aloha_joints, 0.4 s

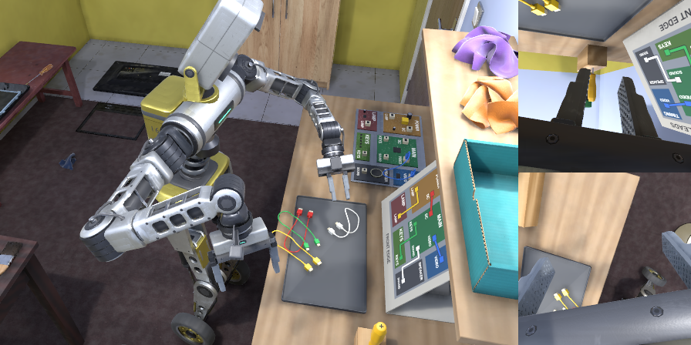R joints 127 80 -98 107 -91 105 -108, 397 -433 340, 27 -16 -95, -73 -68 -9, 110. L joints 45 44 -56 115 58 -45 172, 477 37 155, 47 -70 -54, 87 46 16, 30. Torso joints 480. Base. Camera 637 -898 1167, -30 64 -70, 91 42 0
[0.780, 0.762, -0.982, 2.005, 1.017, -0.778, 3.005, 0.27, 2.218, 1.402, -1.718, 1.875, -1.591, 1.836, -1.881, 1.00, 0.480, 0.000, 0.000, 0.000]

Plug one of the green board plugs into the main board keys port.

[0.435, 0.431, -0.656, 2.046, 0.716, -1.088, 3.013, 0.27, 2.220, 1.403, -1.717, 1.874, -1.591, 1.838, -1.882, 1.00, 0.480, 0.000, 0.000, 0.000]
